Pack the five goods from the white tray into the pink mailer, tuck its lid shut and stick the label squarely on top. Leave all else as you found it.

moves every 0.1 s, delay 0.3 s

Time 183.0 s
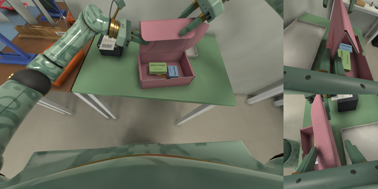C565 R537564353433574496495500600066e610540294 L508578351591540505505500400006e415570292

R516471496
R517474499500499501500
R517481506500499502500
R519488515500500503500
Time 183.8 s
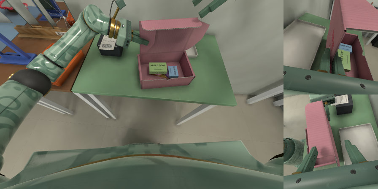C565 R551549358429571496495500600048e611532294 L508578351591540505505500400006e415570292

R515522509500501509500
R514532503500500510500
R513539499499500512500
R513544497499500513500
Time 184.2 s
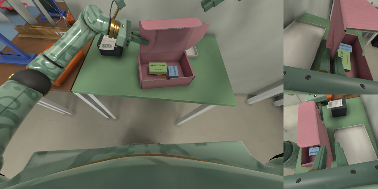C565 R558555365422562496495500600020e608535296 L508578351591540504505500400006e415570291

R512541496500501512520
R508531495500501510500
R505520492500500506500
R501512486500499503500
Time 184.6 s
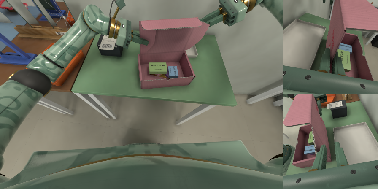C565 R564573364412547496495500600035e609546294 L508578351591540504505500400006e415570291

R497506482500500501516
R492502480
R485500482
R476499486
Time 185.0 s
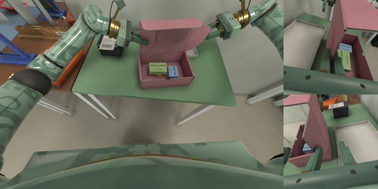C565 R564579360409540496495500600056e613552289 L508578350592540504504500400006e416570292

R470499490500499500500
R468499495
R471499499
R477499502
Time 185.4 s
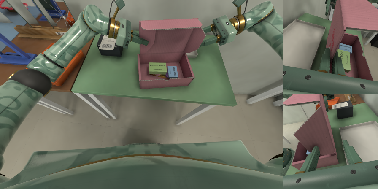C565 R556579354409541496495500600056e617555284 L508578351592540504505499400006e415570292

R486499502
hold
hold
R500500500
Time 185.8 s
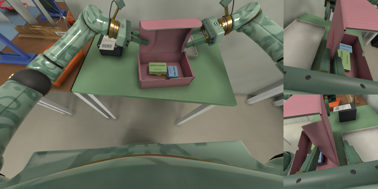C565 R546579354409541495495500600056e615556286 L508578351592540504505500400006e415570291

R500500500500500500460
R500499500500500500460
R500499500500501500460
R500499500500501500477
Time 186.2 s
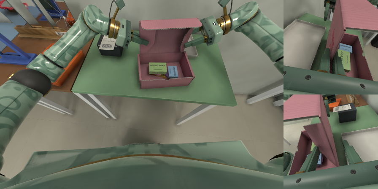C565 R546579354409540495494500600054e614556286 L508578351592540504505500400006e415570291

hold
hold
hold
R500500501
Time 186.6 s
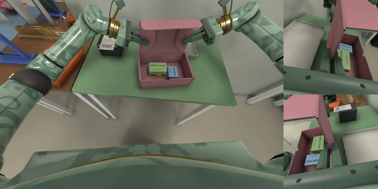C565 R546579354409541494493500600006e614556286 L508578351592540503503500400006e416570292

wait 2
R500500501500503500540 L500499500500499501540
R500499501500503500540 L500499500500499501540
R499499500500502500540 L500499500500499500540
R499499500500501500540 L500499500500499500540
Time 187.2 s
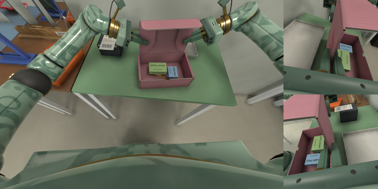C565 R546579354409541493493500600008e614556286 L508578351592540503504500400006e416570292

R500499500500501500540 L500499500500499500540
R500499500500500500519 L500499499500500500520
R500500500500500500500
R500500500
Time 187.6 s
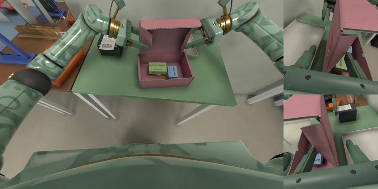C565 R546579354409541495495500600097e615556286 L508578351591540504505499400095e416569292

L500500500
hold
R502499497 L499500497
R504498492 L496499492
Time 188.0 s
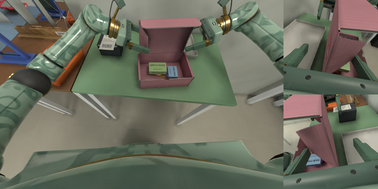C565 R546579354409541495495500600105e614556286 L508578351592540504504499400105e416570292

R506496488500500499500 L492497488
R507494486500500497500 L487496486
R505492487499500493500 L481496489
R501490490499499488500 L476497494
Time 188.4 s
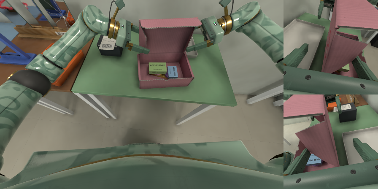C565 R547578352409541495495500600105e617556283 L507578349591540504504499400105e413570290

R498488492499499484500 L474499500500500501500
R497486492498499483500 L478501506500500503500
R497486492498499482500 L484503514500500505460
R497486493498499482500 L490506520500501507460
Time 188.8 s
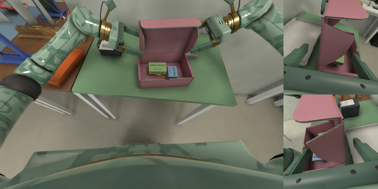C565 R549575347415552495495501600105e620550282 L498577345591540504505500400105e405570286

R494484494497499483500 L496511521500502508460
R489481496495499485500 L503515517500504508460
R481478500493499489500 L510522512500507508460
R472476505490499495500 L516530509501510510475
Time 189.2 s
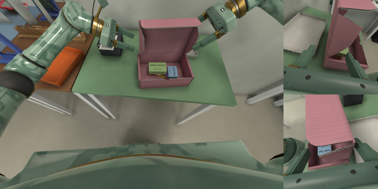C565 R547569344431572492495506600105e618541286 L492579352588548503504500400051e407565290

R467476507489499498500 L520533506501510510500
R467477507489500499500 L522531503501509508500
R472480506491500500500 L522525499501506506500
R480486504494500500500 L522518495
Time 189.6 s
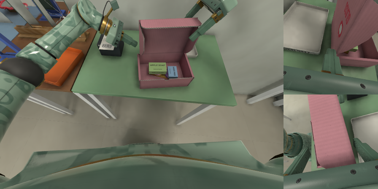C565 R538560345442579482495519598105e606533297 L498590357581559493492500400000e421560298

R489492502497500500460 L519513493500501501500
R496496500499500500460 L516509493
R500499499500500500467 L510505496
L505501498
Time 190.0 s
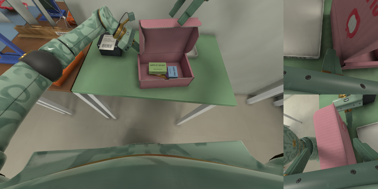C565 R528553348443577472495530595105e595529303 L507600356576564488484500401000e431561299

R500499500
hold
hold
hold
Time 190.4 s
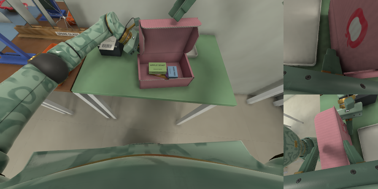C565 R527552348443577472495531595060e595529303 L511602355576564487484500401000e433562299

hold
hold
hold
L500499498
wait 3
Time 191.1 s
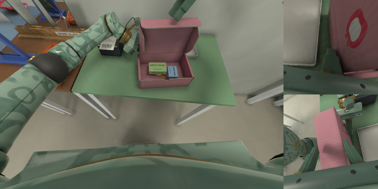C565 R527552348443577472495531595060e595529303 L511602355576564487484500401000e432562299

R488508503500500500496
R478515505500499500500
R479514498
R488510489
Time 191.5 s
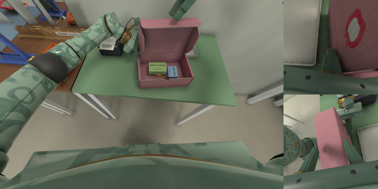C565 R525553349443577472495531595056e594529304 L511602355576564487484500401000e432562299

R495510482502500501500
R499511478504500501500
R501513475506500500500
R502516473509500500500
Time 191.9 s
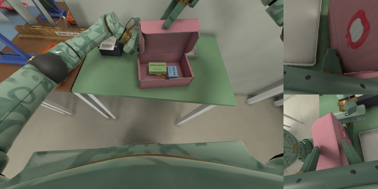C565 R519559345443577472494530595056e593534304 L511602355576564487484500401000e432562299

R502518475511500501500
R502520477512500501503
R502522480514500500500
R502523483515500500500
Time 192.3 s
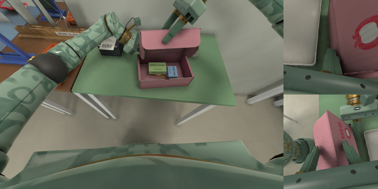C565 R520565335442579483494517598056e605540298 L511602354576564487484500401000e432562299

R501522487516500500500
R501521490515500500500
R501519493515500500500
R501516496516500501497
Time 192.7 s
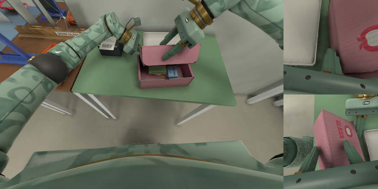C565 R520574328441581501494494600059e613546290 L511602355576564487484500401000e432562299

R501513499516500501500
R501511499514500500496
R500510499513500500500
R501509500512500500495
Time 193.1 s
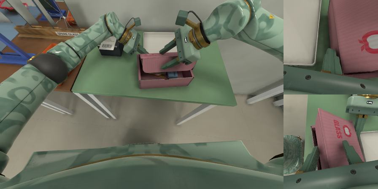C565 R520580325439577520494471596056e619550284 L511602355576564487484500401000e432562299

R501509500511500500500
R501509500509500500496
R500508500504500500500
R500507499498500499505
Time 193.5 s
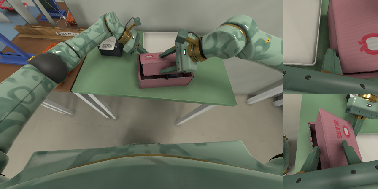C565 R520584324439572533494455589053e622553280 L511602355576564488484500401000e432562299

R500508498490500498500
R500508498485500498508
R500507498484500499500
R500506498485500499500
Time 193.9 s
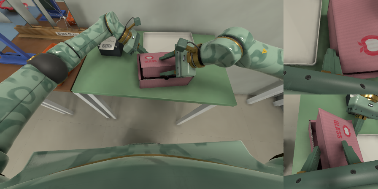C565 R521586323439572532494456589051e622553279 L511602355576564488484500401000e432562299

hold
hold
R500499499500500500500 L500499499500500500500
hold
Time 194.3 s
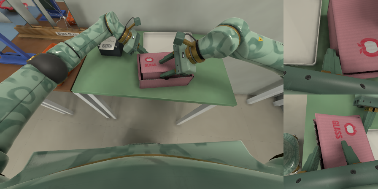C565 R521588322439578518493472596051e620553282 L511602355576564488484500401000e432562299

R500500500
hold
hold
hold
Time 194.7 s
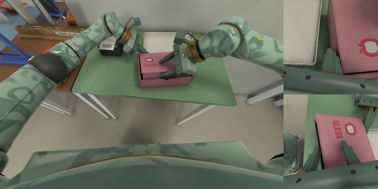C565 R521588321439577518493472596051e620553281 L511602355576564488484500401000e432562299

R500502502499501499500
R500503503498501499500
hold
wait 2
R500502496498500500500
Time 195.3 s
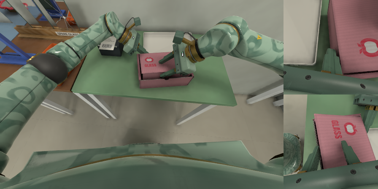C565 R521588322440578517494474596051e620553282 L511602355576564488484500401000e432562299

R500504492497500500513
R500507489497500499500
R501509490497500499524
R501511493
R500512496497500500500 L500500500
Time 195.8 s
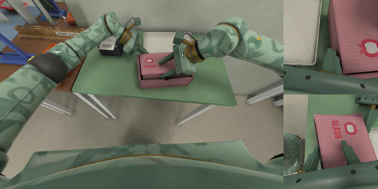C565 R521590320440578516494476597063e620554281 L511602355576564488484500401000e432562299

R500511497
R500510498
R500508499
R500506499
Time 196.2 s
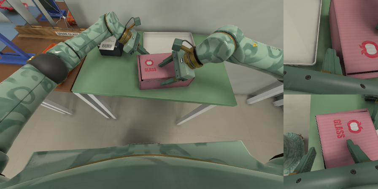C565 R521594318440579513494479598075e620555280 L511602355576564488484500401000e432562299

R500506499
hold
hold
R500499499 L496495503
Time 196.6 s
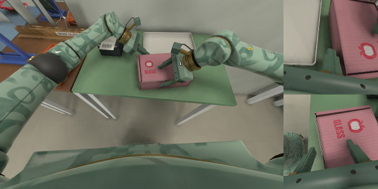C565 R521596318440579514494478597075e620556280 L511602355576564488484500401000e432562300

R500492500 L491489505
R501480501 L485479507
R504471504499500500500 L482471507
R508474508498500500500 L482468505501500500500
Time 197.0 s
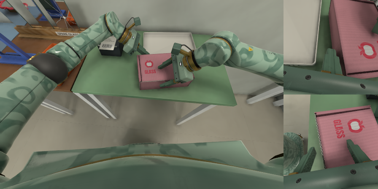C565 R521596317440579513494479597075e620556280 L509601355576564488484500401000e431561300

R513481514496500501500 L484469501502500499500
R520488521495500502500 L477469497504501496500
R526493527494500502460 L469470493507502493500
R531496532493499502460 L461471491510503491500
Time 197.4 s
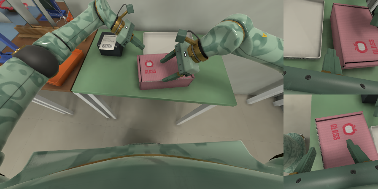C565 R524586320440579511494481598075e621551281 L502589358576564488484501401000e425555300

R534497535492499502460 L456473489512504490500
R533498534493500502465 L454473489513504489500
R529499529494500502500 L454473489512504489530
R521499521495500501500 L453473489512503489500
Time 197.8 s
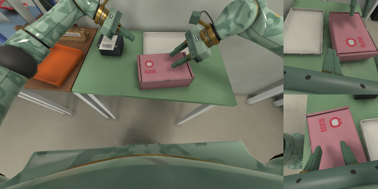C565 R536583333438578503493491599035e621549281 L488576355582557494482515403000e407555294

R512499513497500500500 L453474488513503489500
R505499506 L452476487514502489500
R502500501 L452477487513500490500
L451479487513499491500
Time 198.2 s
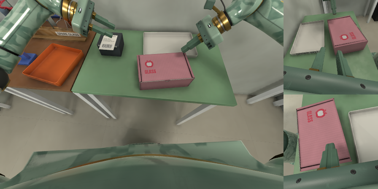C565 R546583344436577496493500600000e619547284 L468565351590544500482536408030e392556283

L451482486513498491500
L451487485513495492500
L451490484513492493500
L455496484512489494500
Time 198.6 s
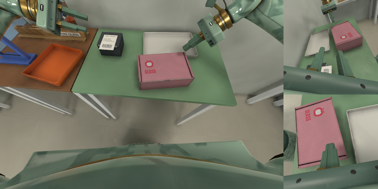C565 R547583345436577496493500600000e619547285 L447555346595530508489556418030e380557270

L463502486511488496500
L474507490509487499500
L485510494509487501500
L494514497509486503500e493500471
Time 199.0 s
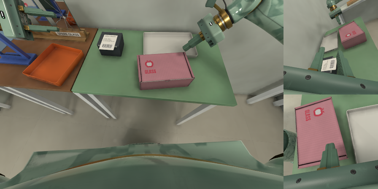C565 R547583345436577496493500600000e619547285 L427553339595518526506571430030e370557252

L500517500509485504500e494498472
L506520502508485505500e496498477
L511521504508485507500
L514521505508484508500
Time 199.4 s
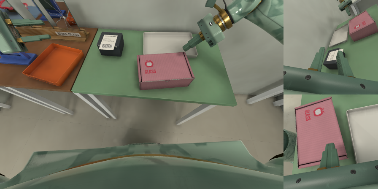C565 R547583345436577496493500600000e619547285 L421557337587515548517580442030e367556238

L515521506507485507500
L514517505506487506500
L512513504505490505500
L512511504504492505500
